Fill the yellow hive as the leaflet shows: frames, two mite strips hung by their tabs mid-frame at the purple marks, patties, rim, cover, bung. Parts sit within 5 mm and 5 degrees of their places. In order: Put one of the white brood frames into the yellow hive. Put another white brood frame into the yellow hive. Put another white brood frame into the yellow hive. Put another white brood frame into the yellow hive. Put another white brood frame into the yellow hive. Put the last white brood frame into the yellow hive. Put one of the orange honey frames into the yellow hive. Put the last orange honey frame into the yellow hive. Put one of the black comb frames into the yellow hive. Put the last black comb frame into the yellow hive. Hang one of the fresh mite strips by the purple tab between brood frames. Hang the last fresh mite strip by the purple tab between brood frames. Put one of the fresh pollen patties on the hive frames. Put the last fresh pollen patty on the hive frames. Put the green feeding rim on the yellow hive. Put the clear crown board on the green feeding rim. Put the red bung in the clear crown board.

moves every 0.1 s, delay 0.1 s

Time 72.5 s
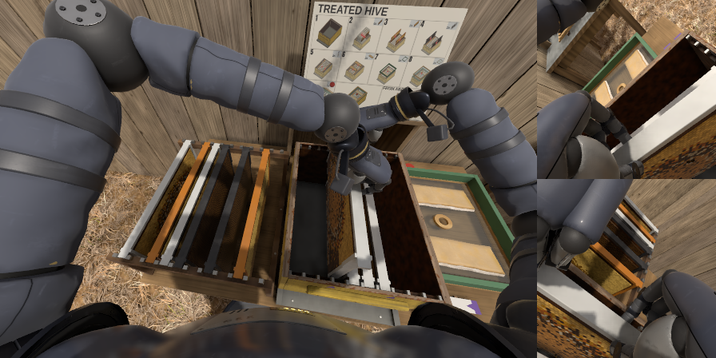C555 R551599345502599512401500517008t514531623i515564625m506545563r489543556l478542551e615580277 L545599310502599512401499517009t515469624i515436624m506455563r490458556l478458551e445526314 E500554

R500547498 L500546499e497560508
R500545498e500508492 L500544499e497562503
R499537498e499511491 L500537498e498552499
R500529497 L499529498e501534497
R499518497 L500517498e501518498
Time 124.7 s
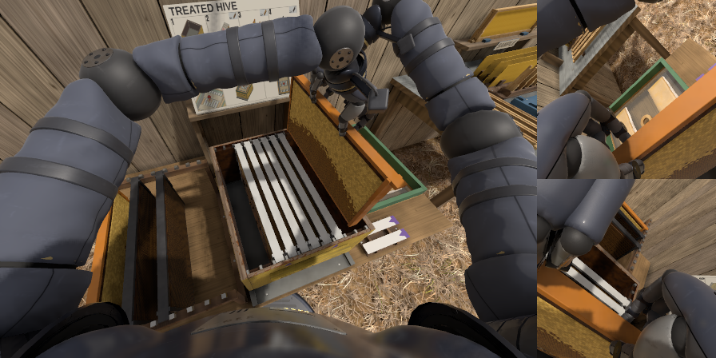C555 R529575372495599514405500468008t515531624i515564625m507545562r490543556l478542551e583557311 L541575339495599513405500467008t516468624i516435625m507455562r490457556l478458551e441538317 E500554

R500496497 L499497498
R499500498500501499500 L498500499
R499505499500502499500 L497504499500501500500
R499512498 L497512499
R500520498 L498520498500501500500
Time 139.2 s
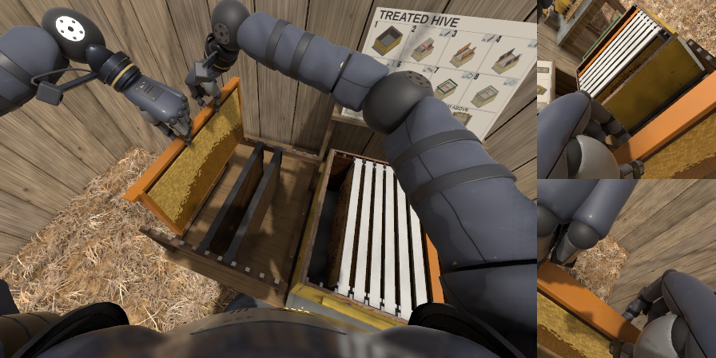C555 R455578367505599514406500534008t515531624i515564625m507545562r490542556l478541551e545545318 L443578334505599513406500534008t516469624i515436625m507455563r490458556l478458551e369545281 E500554

R547491485e550500498 L548491486e515492518
R553494483e553502494 L553495484e518494522
R554495482e553503491 L554495483e521492523
R553495482e552503487 L553495483e524491524
R552496482e550503484 L552495483e527489524
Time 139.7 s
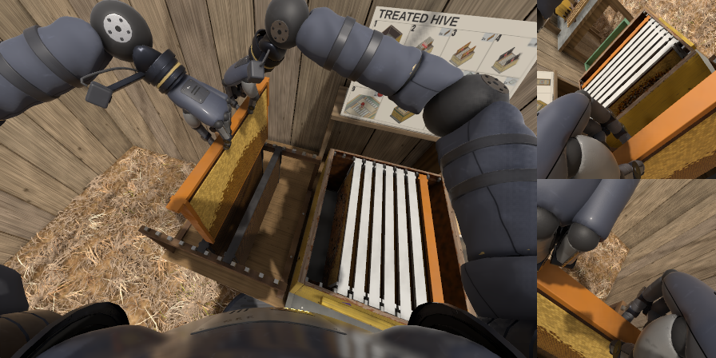C555 R481576360505599514406500534008t515531624i515564625m507545562r490542556l478541551e570546316 L469575327504599512406500534008t516469624i515436625m507455563r490458556l478458551e377541291 E500554

R552496482e548504480 L553495483e531489525
R553495482t507541478r500501499e546504477 L553495483e533488524
R553495482e545503474 L553495483e537487523
R553495482e543503471 L553495483e540485521
R552495482e540503468 L553495483t504459478r500499500e543485519
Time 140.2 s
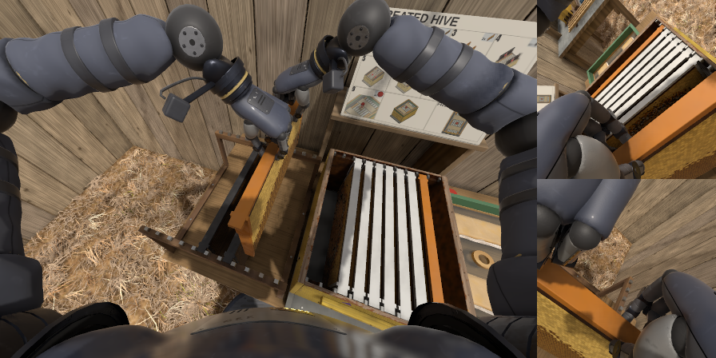C555 R509575351505599514406499534008t516531624i515564625m507545562r490543556l478541551e596548305 L497575319504599512406500534008t516469624i515436625m507455563r490458556l478458551e395535304 E500554

R552496482e538503466 L552495484e545488517
R552496483e535503464 L552495484e547488514
R552495483e532502462 L552495484e550488511
R551495482e529501460 L552495484e550487507
R548495483e525500461 L549496484e548489504
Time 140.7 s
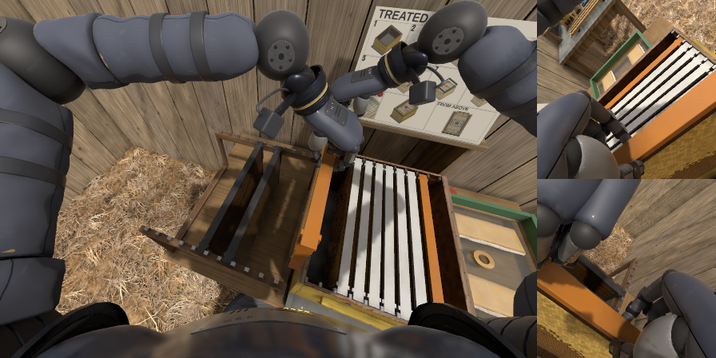C555 R538575343505599514406500534008t516531624i515564625m507545562r490543556l478541551e616550286 L526574311504599512406500534008t516469624i515436625m507455563r490457556l478458551e420529313 E500554

R541496485e519500466 L542495486e542492501
R533496488e514500472 L533495489e534494499
R522496491e509500481 L522495493e523497499
R512495494e505499489 L512495496e513498499
R503496497 Le505498499
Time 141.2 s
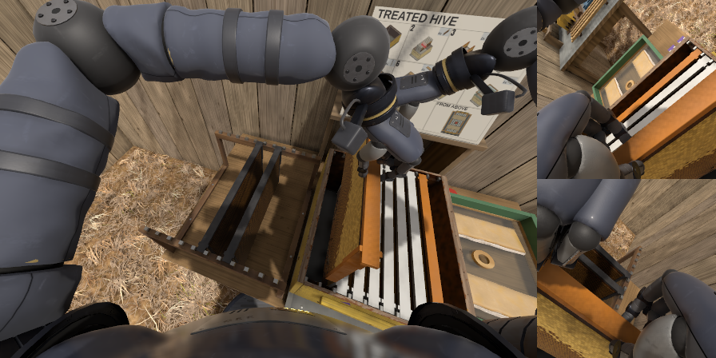C555 R556574338505599514406500534008t515531624i516564625m507545562r490543556l478541551e625551269 L545574305504599512406500534008t516469624i515436625m507455563r490457556l478458551e440525314 E500554

R499496498 L499496500
hold
hold
R497500499500501500500 L496500501501501499500
R497505499501502500500 L495506501
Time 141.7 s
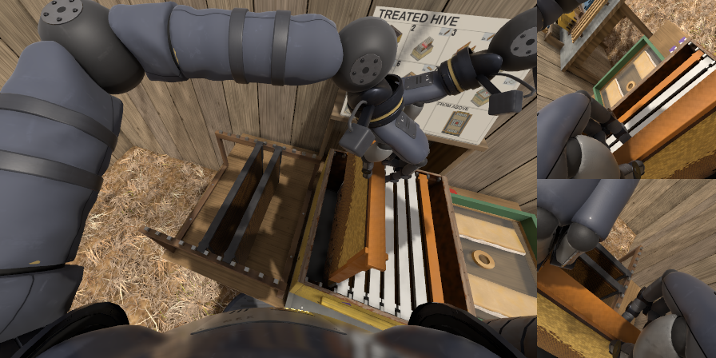C555 R557574337505599514406500534008t515531624i516564625m507545562r490543556l478541551e626551267 L546574305505599513406500534008t516469624i515436625m507455563r490457556l478458551e442525314 E500554

R496513499 L495514501501501500500
R497521499 L496521501e497509503
R498529498 L497529500e499511503
R499534498 L498534500e500515504
R498540498 L499540500e502518504
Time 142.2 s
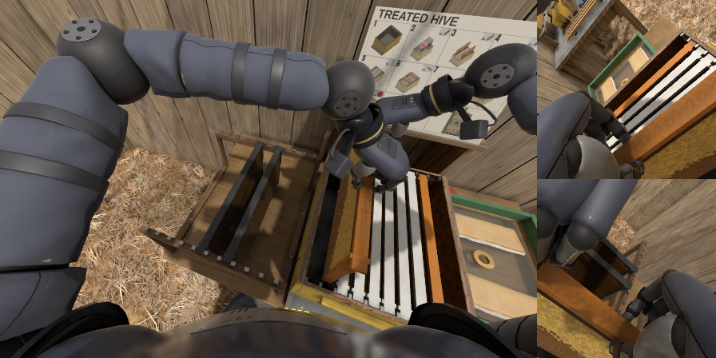C555 R557586338505599514406500535008t515531624i516564625m507545562r490543556l478541551e627553265 L545586305505599513406500535008t516469624i515436625m507455563r490457556l478458551e442529316 E500554

R498546498 L499545499t503459478i509542475e504521504
R498549498 L498549499e504524504
R498549498 L498549499e506526503
R498548498 L499548499e502540503
R498546498e500507501 L499545499501500499500e499552501
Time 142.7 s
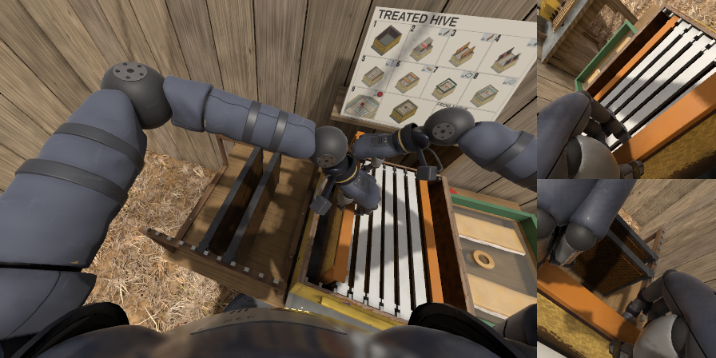C555 R557613338505599514407500536008t516531624i516564625m507545562r490543556l478541551e628558263 L545613305505599513406500535008t516469624i515436625m507455563r490457556l478458551e444542318 E500554

R498539498e497510504 L499537499e499543499
R498530498 L499528499e501533497
R497519498 L500518498e500524497
R497511498 L499510498e498515498
R497503498
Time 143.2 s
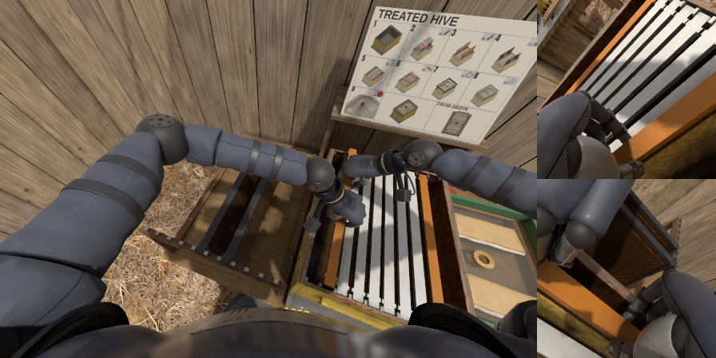C555 R558631338505599514407500536008t516531624i516564625m507545562r490543556l478541551e626564264 L545631305505599514406500535008t515469624i515436625m507455563r490457556l478458551e444563317 E500554

L499497499
hold
hold
R498500497 L500499498500500500500
R498504497500499500500 L500503498
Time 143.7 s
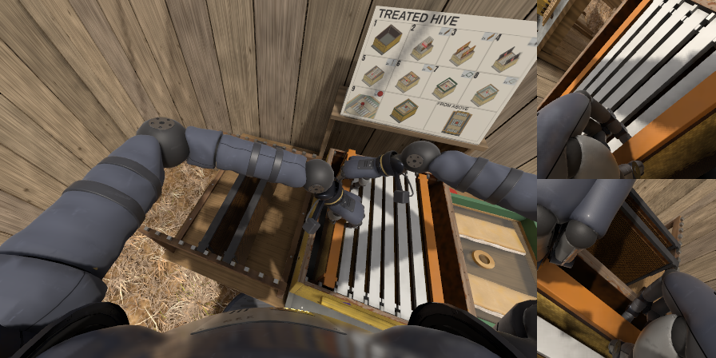C555 R558632338505599514407500536008t516531624i516564625m507545562r490543556l478541551e626564264 L545632305505599514406500535008t515469624i515436625m507455563r490457556l478458551e444565317 E500554

R498507497 L500506498500499500500
R497509498 L500507498
R497509498 L500507498
R497508498 L499506498e500513497
R498506498 L499505498e498516496
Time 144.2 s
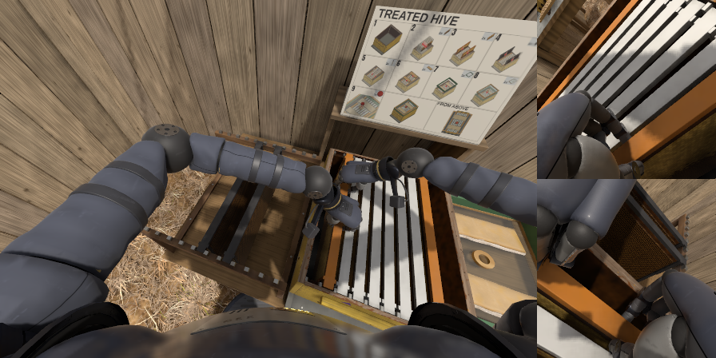C555 R558637337505599514406499535008t516532624i516565625m507545562r490543556l478541551e626566265 L545637305505599514406500534008t515469624i515436625m507455563r490457556l478458551e445568316 E500554

R499506498 L500503498e499514496
Le501506498
L500500499
hold
hold
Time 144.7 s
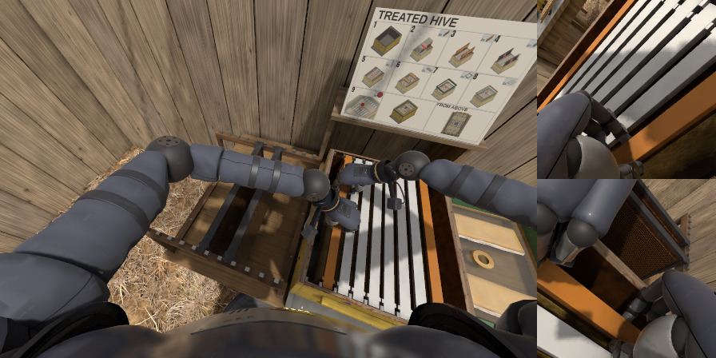C555 R558640338505599514406500535008t515532624i516564625m507545562r490543556l478541551e626567266 L546640305506599514406501534008t515469624i515436625m507455563r490457556l478458551e444574315 E500554

R499503498t504523492i504478492 L500503499t501477492i504523491
Rt501500500i500499500 Lt500499500i500499500
Rt500499500i499502500 Lt500501500i500498500
Rt500498500i499503500 Lt500502500i500497500
Rt501497499i500504500 Lt500503500i500496500
Ri500502500 Li500495500
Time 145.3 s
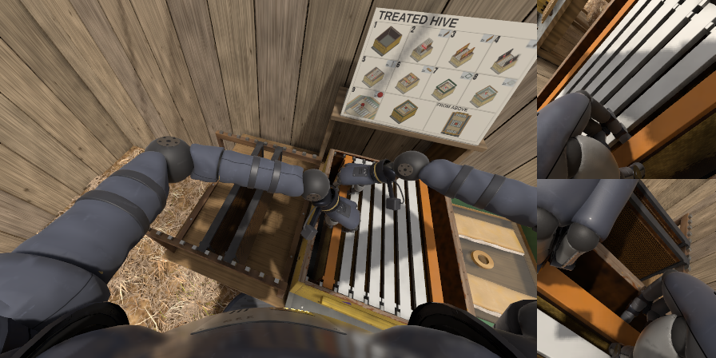C555 R558640338505599515406500535012t514529624i515567625m507545562r490543556l478541551e626567266 L546640305507599514406502534012t515472624i515435625m507455563r490457556l478458551e444575315 E500554

Ri500499500 Li500494500
Rt502498500 Li500494500
Rt503498500 Li500494500
Lt500501499i499493500
R503500499 L502499498
R503495498t504498500 L502494498i499492500
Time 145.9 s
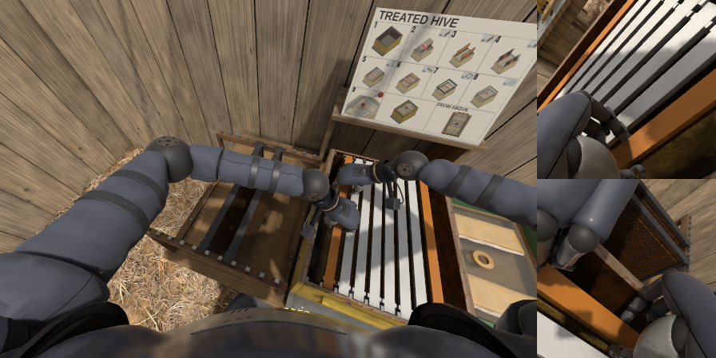C555 R557640338506599514406500535013t514527624i516567625m507545562r490543556l478541551e626567266 L546640305507599514406502534014t515474624i515434625m507455563r490457556l478458551e444575315 E500554

R501485499 L501485498
R498474499 L497476499
R488475502t500497500m500500501r500499501l500500501 L486476501t500502501i500499501m500501502r500501501l500501501
R474484506t498498500i500501500m500499505r500498504l500499503 L472484505t500501501i500505501m500501505r500501504l500500503e475486504
R461493511t498500500m500498507 L461493510m500502507l500501504e463489502
